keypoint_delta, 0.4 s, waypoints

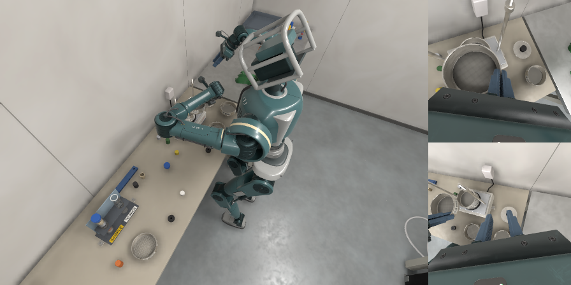R 38 752 1102, -58 82 0, 0 1 100, 30. L -19 854 901, -28 82 50, 87 0 49, 4. Base. Camera 1085, 3 81 59, 100 -4 0

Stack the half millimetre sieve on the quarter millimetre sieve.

R500500500 L507549510496499500503499505 B500500500
